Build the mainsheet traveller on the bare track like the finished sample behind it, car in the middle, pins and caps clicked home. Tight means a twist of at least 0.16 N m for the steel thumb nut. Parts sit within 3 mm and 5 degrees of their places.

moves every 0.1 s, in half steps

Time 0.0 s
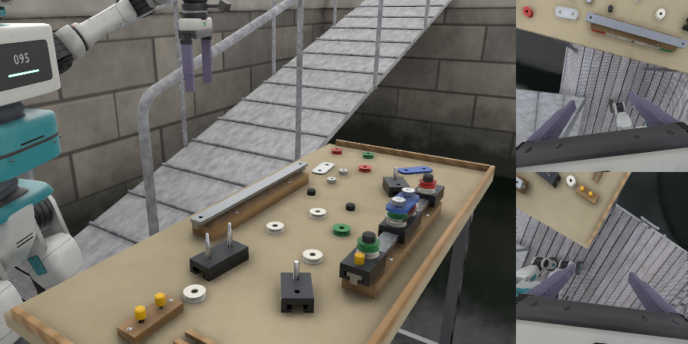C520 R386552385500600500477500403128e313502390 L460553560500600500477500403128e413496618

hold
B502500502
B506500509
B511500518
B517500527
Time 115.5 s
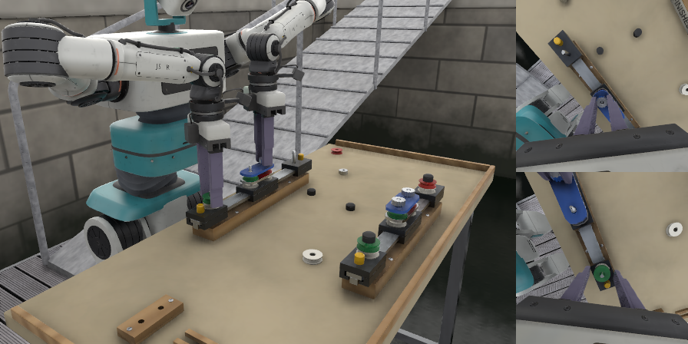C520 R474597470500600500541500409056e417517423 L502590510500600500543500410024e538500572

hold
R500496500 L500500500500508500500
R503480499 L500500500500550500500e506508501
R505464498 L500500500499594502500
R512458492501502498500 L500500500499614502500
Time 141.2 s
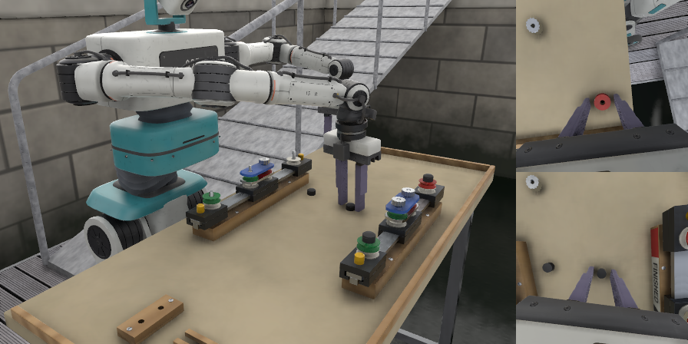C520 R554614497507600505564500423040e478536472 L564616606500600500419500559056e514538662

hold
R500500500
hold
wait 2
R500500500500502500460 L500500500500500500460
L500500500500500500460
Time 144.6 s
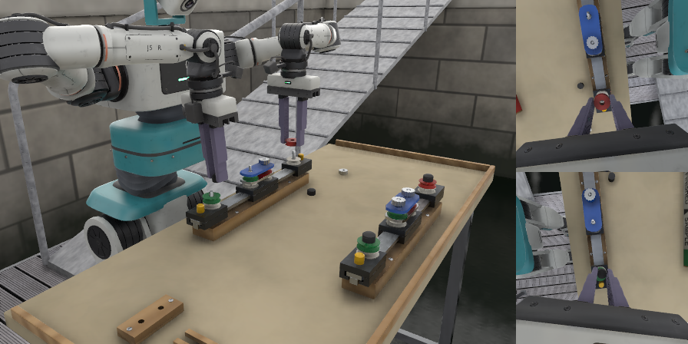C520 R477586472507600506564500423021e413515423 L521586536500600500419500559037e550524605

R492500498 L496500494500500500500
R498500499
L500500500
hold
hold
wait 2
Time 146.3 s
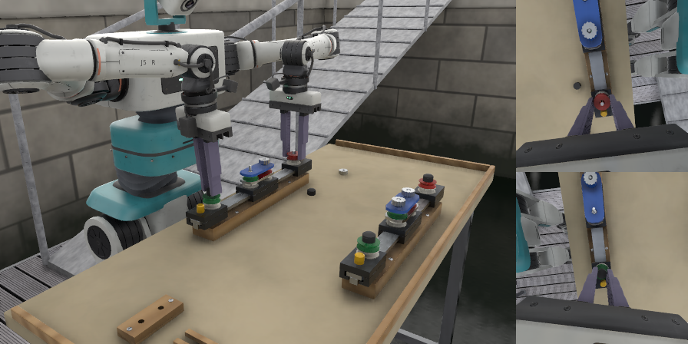C520 R474592471506600506564500423021e410519422 L523597538500600500419500559037e551529608

R500504500 L500506500
hold
hold
R500502500500500500510 L500502500500500500513
R500502500500500500509
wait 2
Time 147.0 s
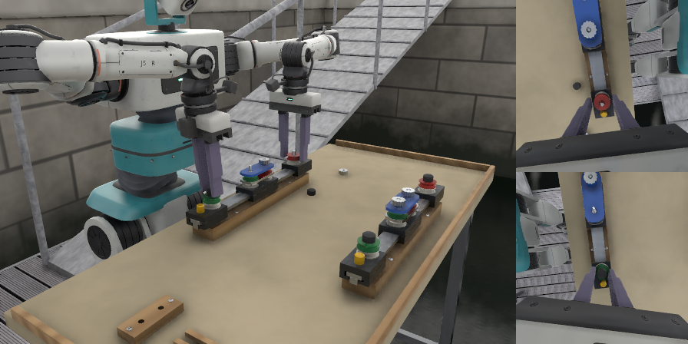C520 R474593471507600505564500423031e410519421 L523597538500600500419500559050e551530608

hold
hold
R500494500 L500490500
R500484500 L501474498500498500500
R500480500 L502464496500494500500e497478497
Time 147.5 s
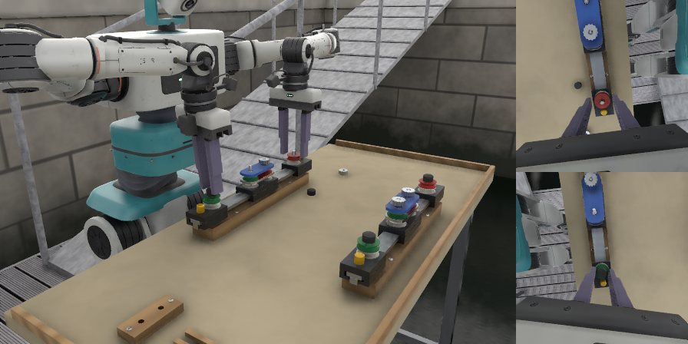C520 R474591471507600506564500423030e410519422 L523594538500600500418500558050e551529608

R500482500 L503460495500488500500e497474497
R504490495 L508464488500474500500e498478490
R515496487 L512476479500456500500e500484485
R518500484 L514492474500444500500e501490478
R518500484 L518504471500438500500e502496477
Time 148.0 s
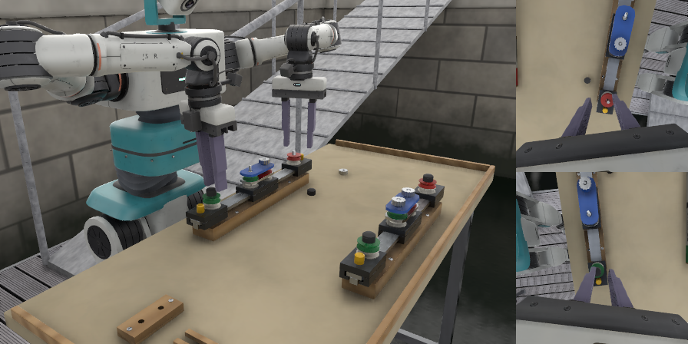C520 R477589468507600506564500423030e411518422 L526587533500600500403500525050e550523604

R513504491 L519516469500434500500e503502475
R507510494 L519532469500432500500e504506478
R501518498 L519544469500432500500
R500520500 L519554469498432499500
R500526500e502500501 L518558471498438499500
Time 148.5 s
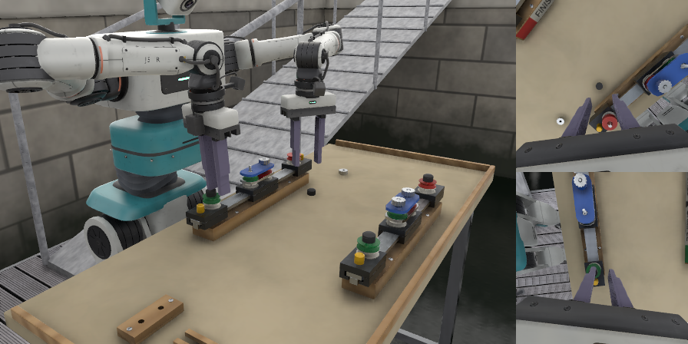C520 R478590467507600505564500423030e412519422 L530598525500600500407500462050e551526597

R502528501e503504499 L516552474500444500500
R502530501 L515540478500456500500
L509526485500472500500
R500522500 L506516492500486500500
R500508500
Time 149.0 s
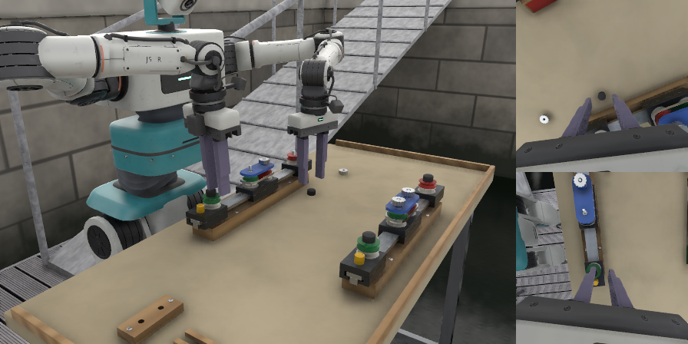C520 R478590467505600506564501423030e412518422 L533606521500600501422500437050e552530592

R499498502
R501492503 L500498500498500499500
R495490506
R485494513 L500498500
R480500515
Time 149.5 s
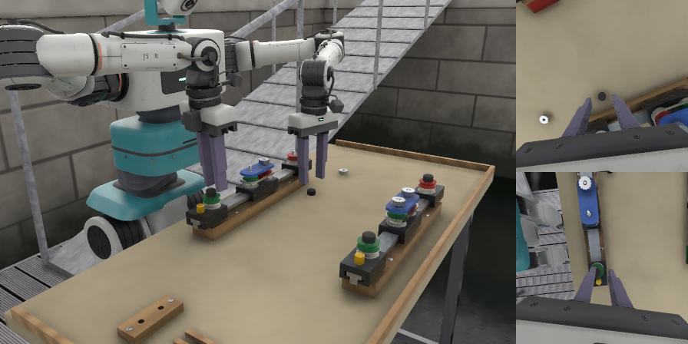C520 R476589469507600505564500423030e411518422 L533606521500600500422500437050e552530593

R483500514
R489504510
R496512505
R500516500
R500514500
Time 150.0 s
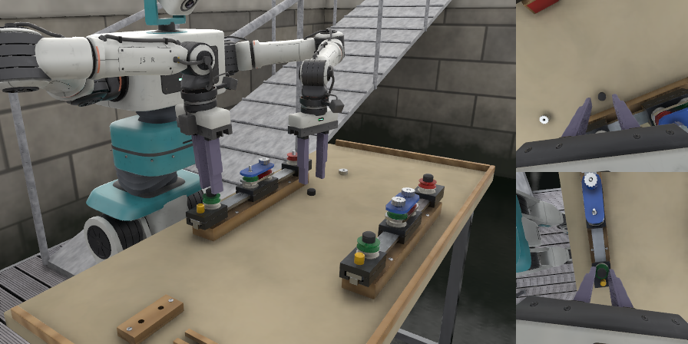C520 R474591471507600506564500423030e410519422 L533606521500600500422500437050e552530593

R500510500
hold
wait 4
R500500500500500500470 L500500500500500500490
hold
hold
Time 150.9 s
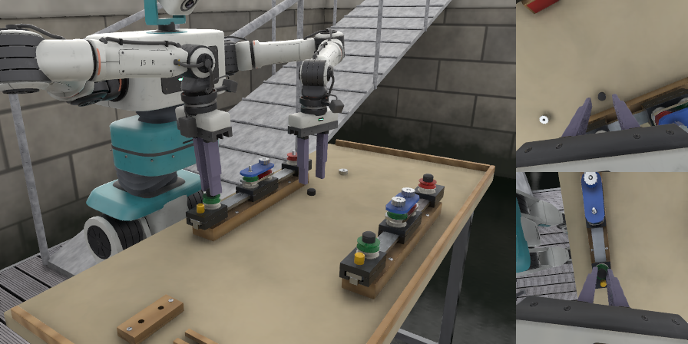C520 R474592471507600505564500423021e410519421 L533606521500600500422500437050e552530593

hold
hold
hold
L500516500
R500498500 L500542500
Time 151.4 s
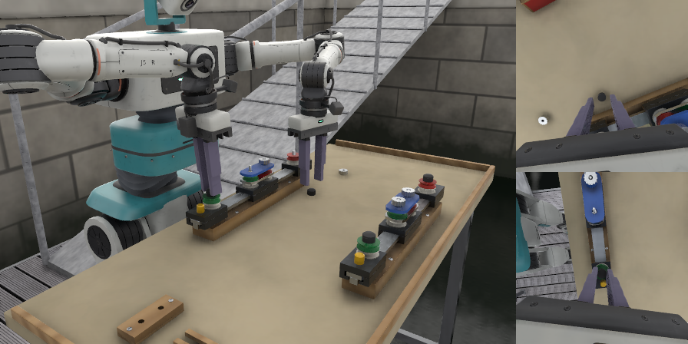C520 R474592471507600505564500423021e410519421 L533609521500600500422500437040e552531593

R500496500 L500550500
L499534502
R500496500 L500516500
hold
hold
hold
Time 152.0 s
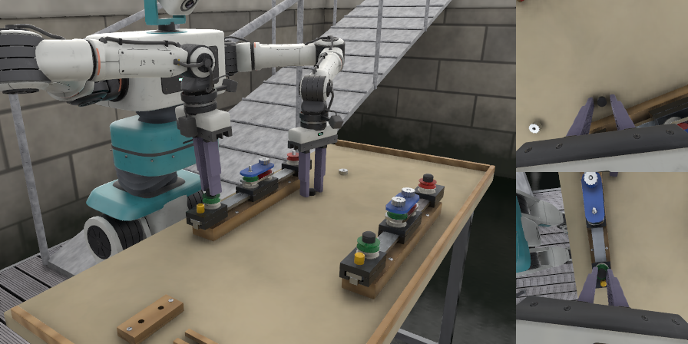C520 R474592471507600506564500423021e410519421 L533615521500600500422500437040e552535592

R502496501500502500513 L499500502500500500460
hold
hold
hold
hold
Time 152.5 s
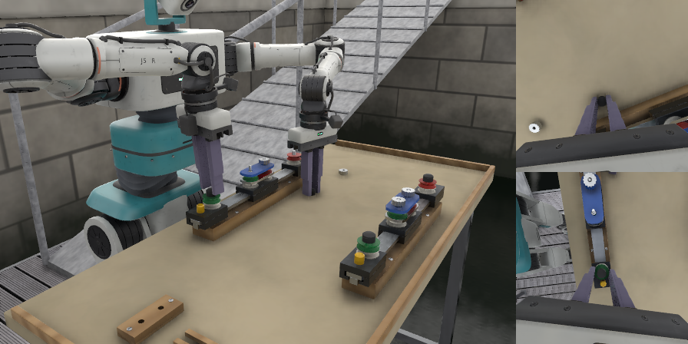C520 R475591471507600506563500422034e410519422 L533615521500600500422500437021e552535592

hold
R498492499 L500492500
R498476499 L499478502e499484502
R494458493 L496454509e499472513
R488448483e472480504 L489432519e497464521
R478446472 L481420531
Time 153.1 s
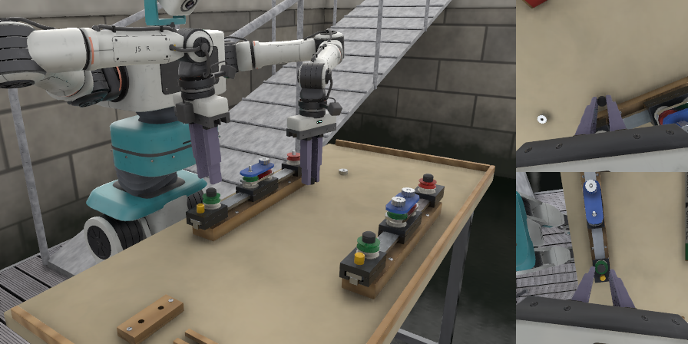C520 R474585470507600506563500422034e407516422 L532608522500600500422500437021e552530595

R470450460 L476416542
R470462460 L474426547
R479476470 L472442546
R490488484 L478460538
R496494494 L486474526
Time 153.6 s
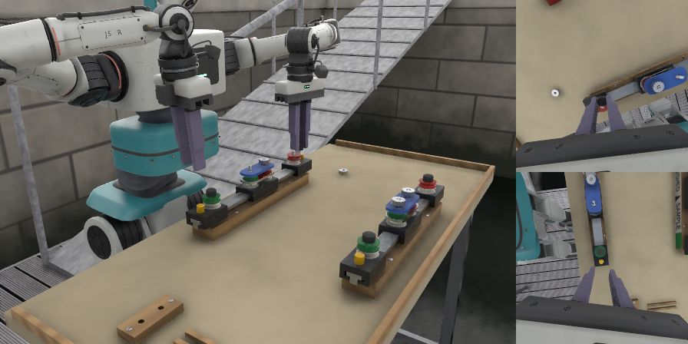C520 R467574461507600506563500422034e396517422 L525588534501600499422500437021e550522606

L491488514
L497496505
hold
hold
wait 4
L496504505
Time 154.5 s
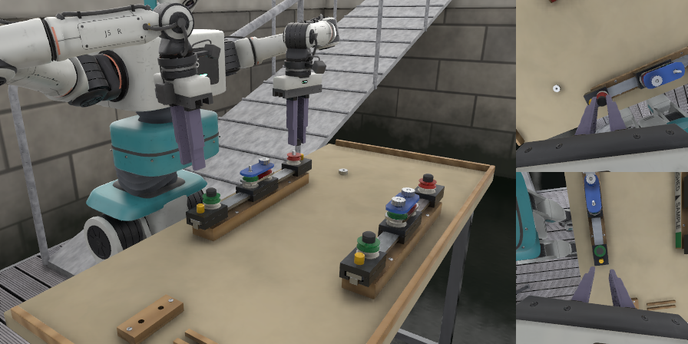C520 R467574461507600506563500422034e396517422 L524586536500600500422500437021e550522607

L491510509
L491516509
L495518506
L498520504
L499522502
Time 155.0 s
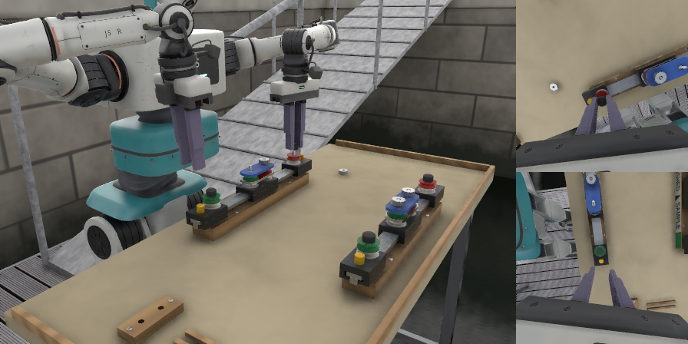C520 R467574461507600506563500422034e396517422 L523590538500600500422500437021e550524608

L500520500
L500514500e500500500
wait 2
L500502500500500500510
L500502500500500500509
hold
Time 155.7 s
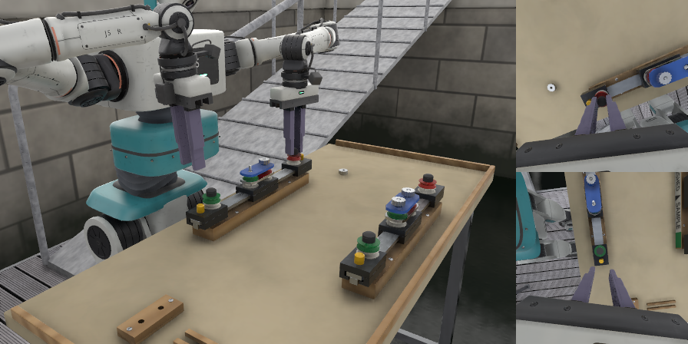C520 R467574461507600506563500422034e396517422 L523593538500600500422500437021e550524608

hold
hold
hold
L500498500
L500490500
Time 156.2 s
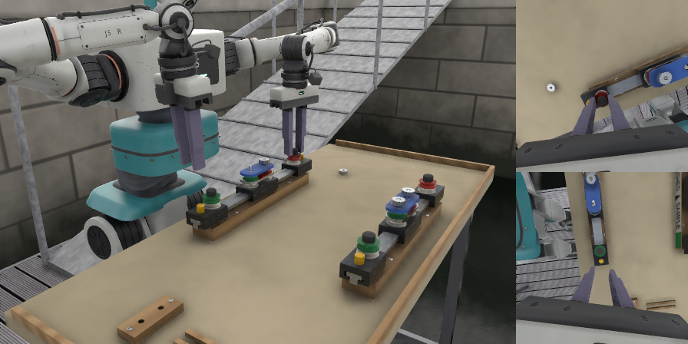C520 R467574461507600506563500422034e396517422 L523593538500600500422500437030e550524608

L500480500
L500480500
L502484501
L510490507
L517498515
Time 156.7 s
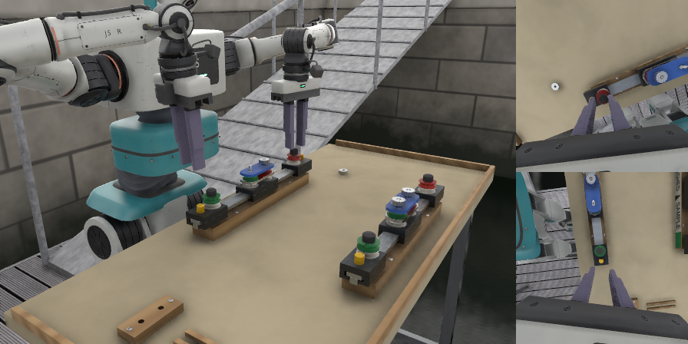C520 R467574460507600506563500422034e396517422 L524589539500600500422500437030e549523609

L519500516
L516502514
L508508506
L503514503
L500518500
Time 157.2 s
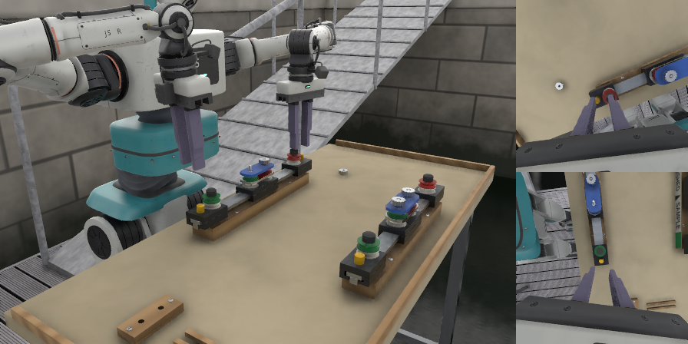C520 R467574461507600506563500422034e396517422 L527590541500600499422500437030e549524614

L502524501
L501530503502500501500
L501532503
hold
hold
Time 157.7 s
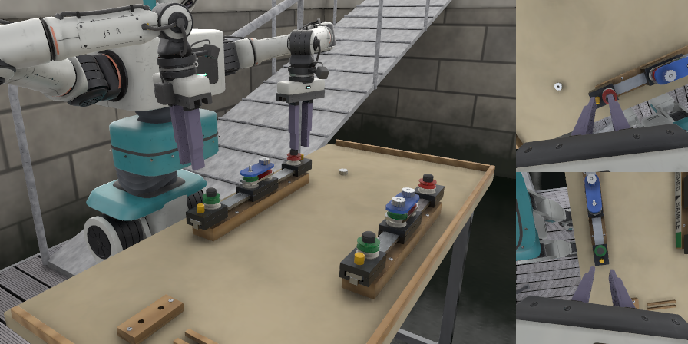C520 R467574461507600505563500422034e396517422 L527591541499600498422498437029e549525615

L502516501
L500504500
R503500499 L500498500
L498492499
L489492490
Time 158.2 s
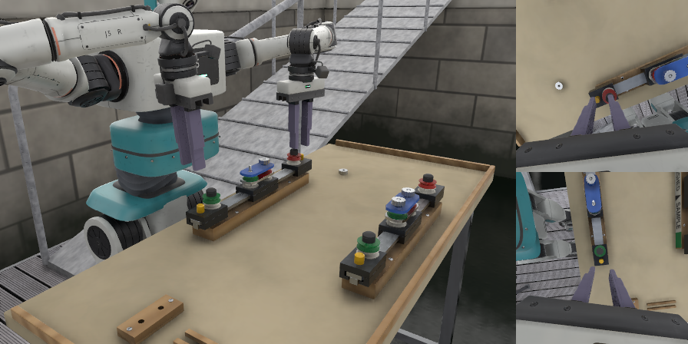C520 R467574461507600506563500422034e396517422 L526590541499600500422499437030e549525613

L481498484e503486475
L481500484
L486500487
L493508492
L498516499
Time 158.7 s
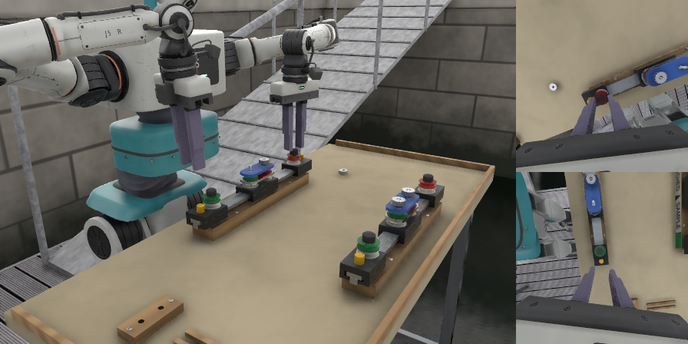C520 R467574461507600506563500422034e396517422 L523591538500600500422500437030e550523608

L499518502
L500514500
hold
hold
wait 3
L502500501500500500470
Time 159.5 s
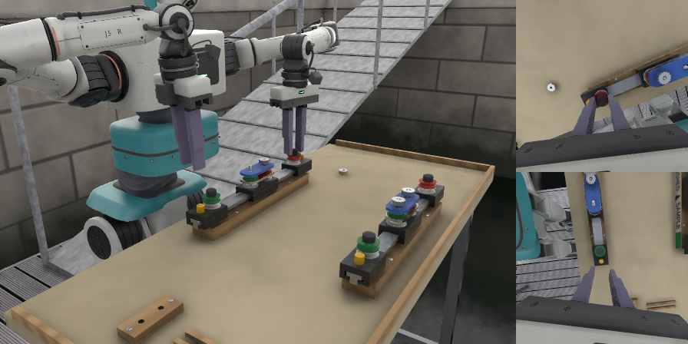C520 R467574461507600506563500422034e396517422 L523593538500600500422500437030e550524608

hold
hold
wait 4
L498498499
L498496499
L500496500
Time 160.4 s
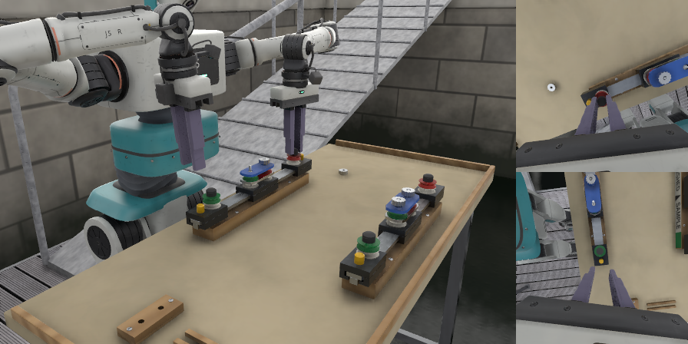C520 R467574461507600506563500422034e396517422 L523593538500600500422500437021e550524608

hold
L500496500
hold
hold
L500496500501500498521
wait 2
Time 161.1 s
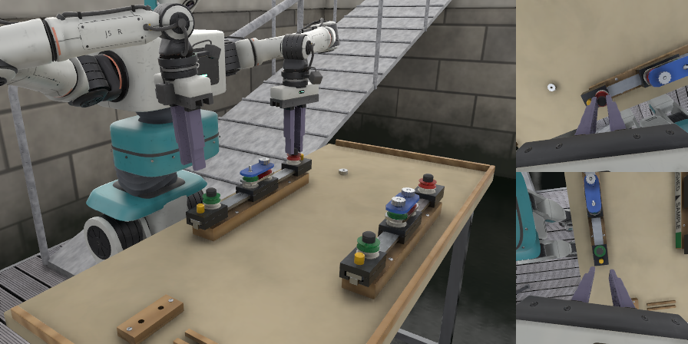C520 R467574461507600506563500422034e396517422 L523593538500600500422500437029e550524608

hold
hold
hold
L502492501500498500500
L504476502
L513468506500492500500
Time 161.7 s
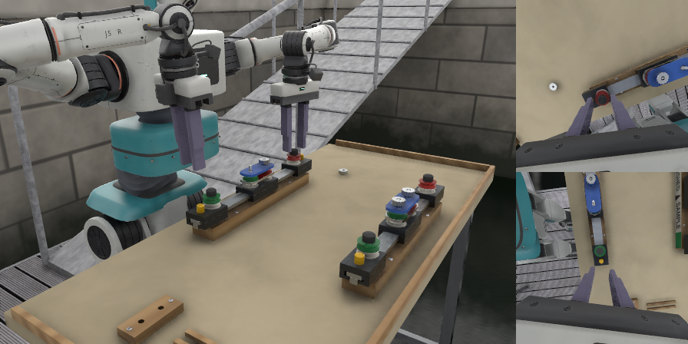C520 R467574461507600506563500422034e396517422 L523590538500600500423500436042e550523609

L523472513500486500500
L535484519500478500500
L550498525500470500500
L558514527500464500500
L559528530502462501500
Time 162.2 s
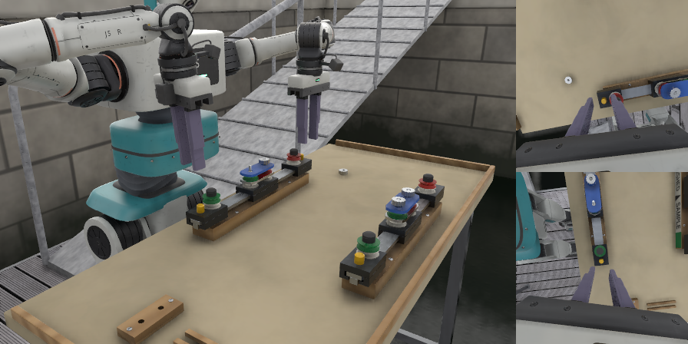C520 R467574461507600506563500422034e396517422 L534587544500600500440500420042e548524618

L559538530500464500500e489516537
L559544530500464500500
L562546529501464498500
L562548529501464498500
L555546528500466500500
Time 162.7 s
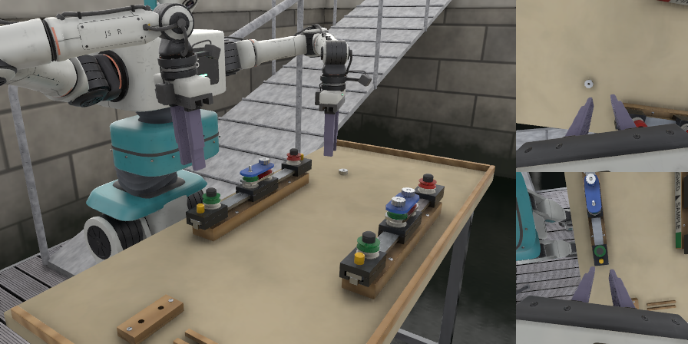C520 R467574461507600506563500422034e396517422 L550599551500600500470500404042e545530626

L550540525500470500500
L540530518501476498500
L525520512499484497500
L513510506499492497500
L505504503
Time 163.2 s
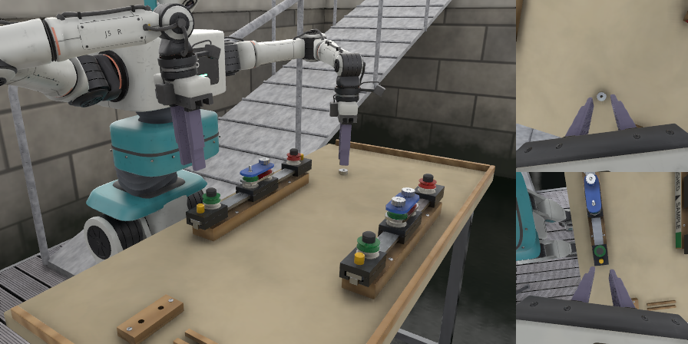C520 R467574461507600506563500422034e396517422 L560606556500600500490500401042e544533629

L502500501500500500500
L500500500
hold
hold
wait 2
L498526499
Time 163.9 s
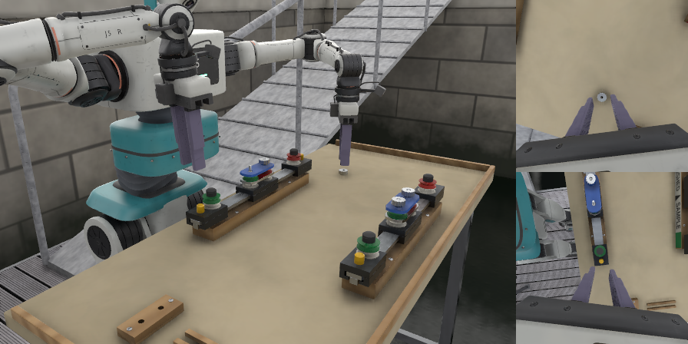C520 R467574461507600506563500422034e396517422 L560607556500600500490500401042e544533629

L498550499
L500546500
L500524500
L500510500
L500502500
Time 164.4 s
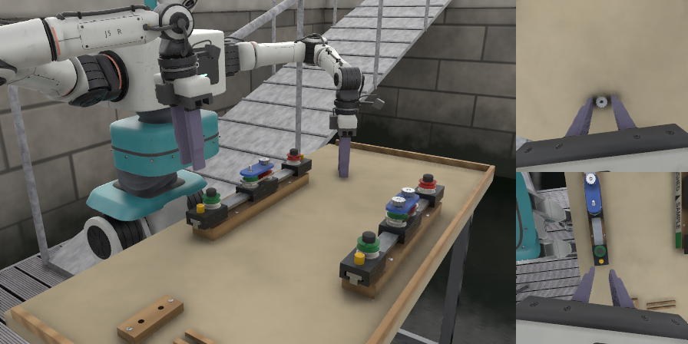C520 R467574461507600506563500422034e396517422 L560615556500600500489500401042e545536629

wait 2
L500500500500500500460
L500500500500500500460
L500500500500500500460
hold
L500500500500500500477
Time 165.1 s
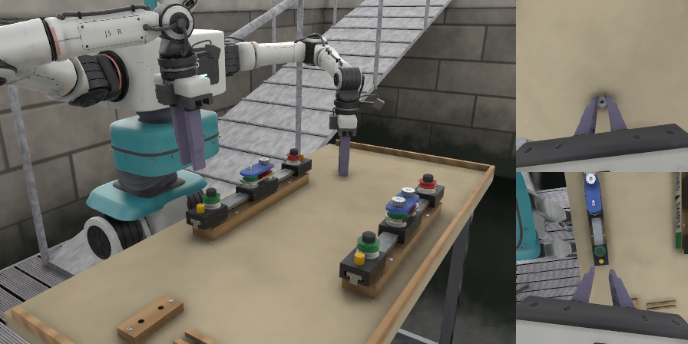C520 R467574461507600506563500422034e396517422 L560615556500600500490500401022e545536629

hold
L498490499
L497474497500498500500e500486500
L488458488500496500500e502480490
L471448473500494500500
L453442458502490501500
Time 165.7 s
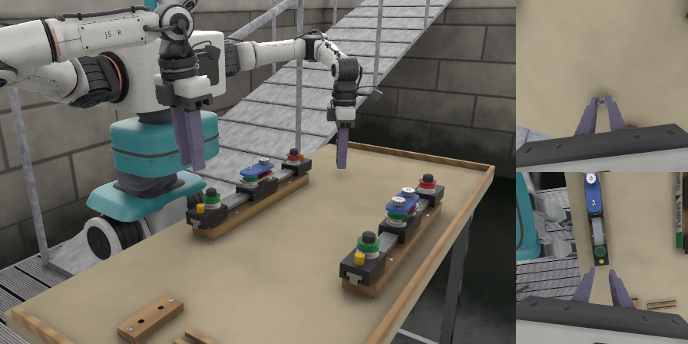C520 R467575461506600506563500422034e396518422 L556607553500600500492500400022e545532627

L441442446502486501500
R500500500 L431446439500484500500
L428446436499484502500
L430448437499482502500e513462433
L430450437499482502500
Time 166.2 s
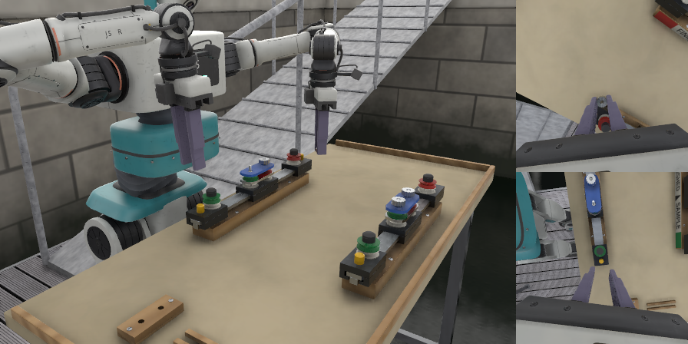C520 R467574461507600506563500422034e397517422 L540593539500600500505500400022e549524611

L427456433500482500500
L424468432500482500500
L423476429497482501500
L421480428497482501500e487470408
L421484428499482502500e480470405
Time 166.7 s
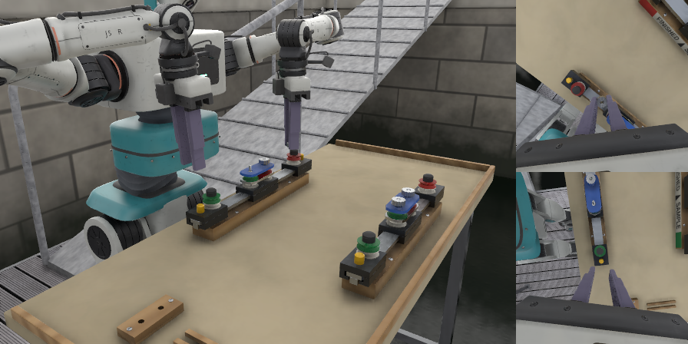C520 R467574461506600506563500422034e397517422 L518583519500600500524500403022e548515587

L421490428499480502500e472474403
L424494430497482501500
L432498438498484499500
L446502451499488502500
L464502468499492502500
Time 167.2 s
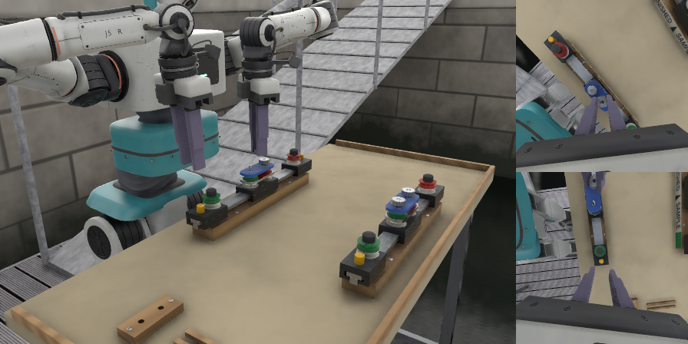C520 R467574461507600506563500422034e397517422 L498582501500600501539501408022e540511563

L482502483
L494500495498498499500
hold
hold
hold
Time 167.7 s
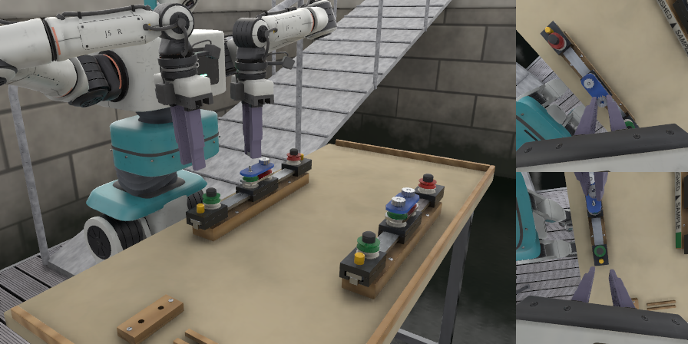C520 R467574461507600506563500422034e396517422 L496582499500600500541500409022e539510561

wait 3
L496506498
L491510496
L491516496
L495518496
L496522498
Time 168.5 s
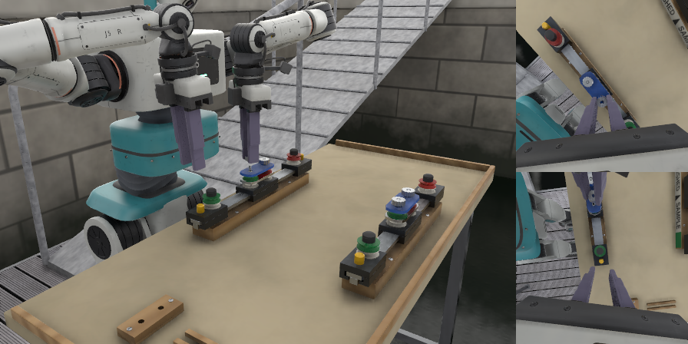C520 R467574461507600506563500422034e396517422 L494585498500600500541500409022e538512559

L498522499
L500514500
L500508500
L500508500
L500510500
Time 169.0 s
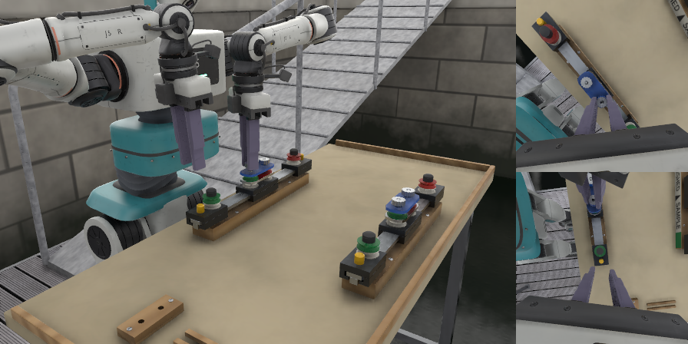C520 R467574461507600506563500422034e396517422 L494589498500600500541500409022e539514558

hold
hold
L500504500500548500500
L500504500500598500500e505518498
L500504500500618500500
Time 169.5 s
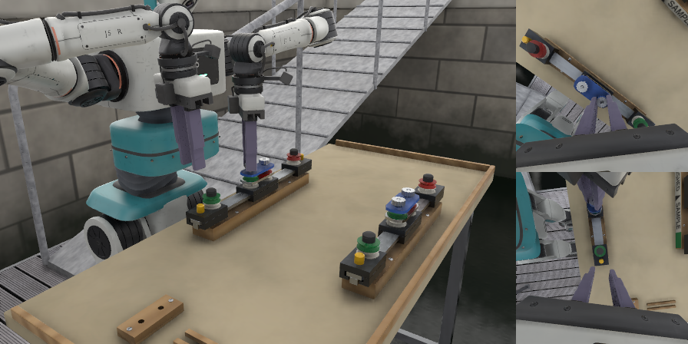C520 R467574461507600506563500422034e396517422 L494590499500600500507500400022e539516558

L500504500500618500500
L500504500502618501500e503520495
L500504500500620500500
L500504500500620500500
L500504500500620500500
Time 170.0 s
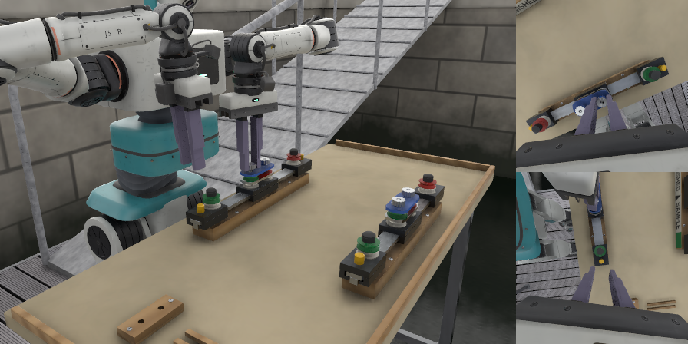C520 R467574461507600506563500422034e396517422 L494590499500600500414500449022e541521558

L500504500500620500500e503514499
L500504500500618500500
L500504500500618500500
L500504500500620500500
L500504500500620500500e500514496
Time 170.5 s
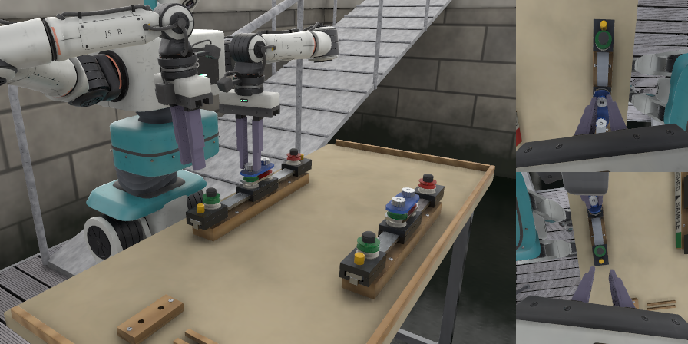C520 R467574461507600506563500422034e396517422 L494590499500600500415500553022e541526557

L500504500500620500500
L500504500500620500500
L500504500500618500500
L500504500500618500500e499508497
L500504500500620500500
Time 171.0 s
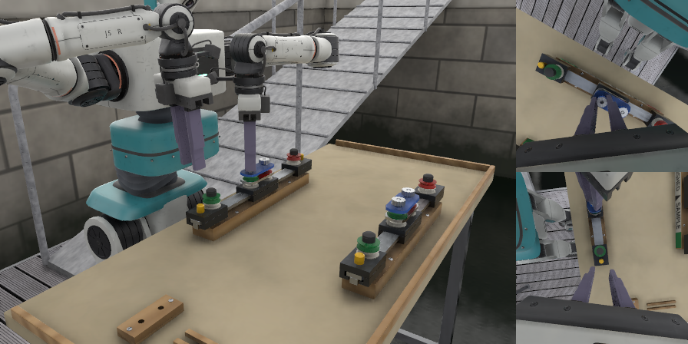C520 R467574461507600506563500422034e396517422 L494590498500600500509500600022e541529557

L500504500500620500500
L500504500500620500500
L500504500500620500500e502510501
L500504500500620500500
L500504500500618500500
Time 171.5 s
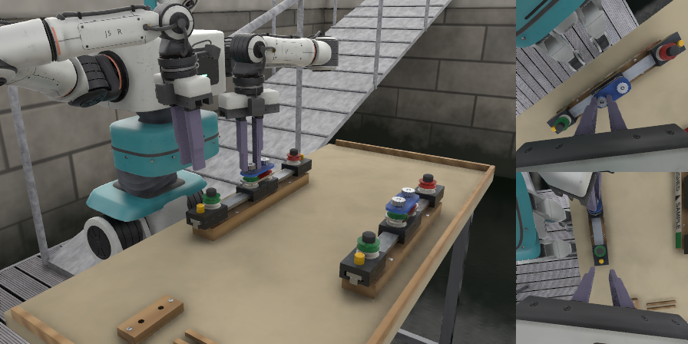C520 R467574461507600506563500422034e396517422 L494590498500600500593500536022e541532556

L500504500500614500500
L500504500500592500500e500504500
L500504500500564500500
L500504500500534500500
L500504500500514500500
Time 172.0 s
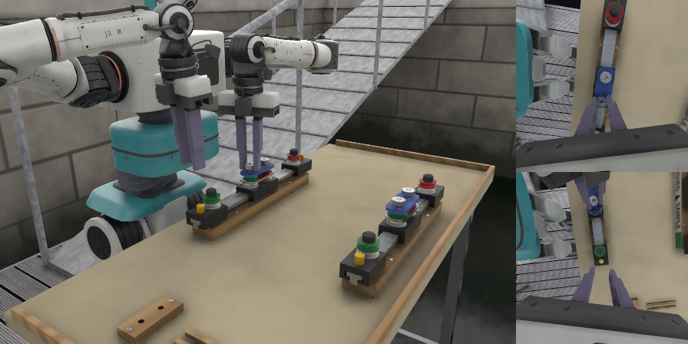C520 R467574461507600506563500422034e396517422 L494590498500600500594500466022e541533556

hold
hold
L500504500500500500511
hold
hold
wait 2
